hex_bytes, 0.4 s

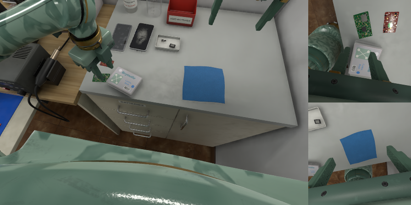R 210 254 336, 0 100 0, 98 0 -18, 110. L -159 381 276, -1 100 1, 50 0 87, 40. Camera 460, 0 92 39, 100 0 0

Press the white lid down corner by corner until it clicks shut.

800800800800800800000A2C87D57A80E7F4802007
